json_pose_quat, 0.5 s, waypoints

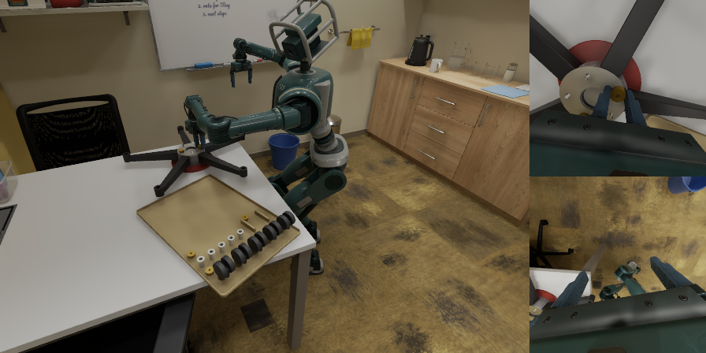R 368 -401 232, 1 0 -100, -70 -72 -1, 110. L 496 105 86, 0 0 -100, -90 44 0, 25. Base. Camera 84 1297 733, 8 -83 -56, -100 -9 -1
{"right": {"position": [0.368, -0.401, 0.232], "rotation": [0.001, -0.927, 0.376, -0.005], "gripper": 0.110}, "left": {"position": [0.496, 0.105, 0.086], "rotation": [0.001, -0.527, 0.850, 0.002], "gripper": 0.025}, "base": [0.000, 0.000, 0.000]}

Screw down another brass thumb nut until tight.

{"left": {"position": [0.496, 0.104, 0.086], "rotation": [0.001, 0.053, 0.999, 0.001], "gripper": 0.019}}
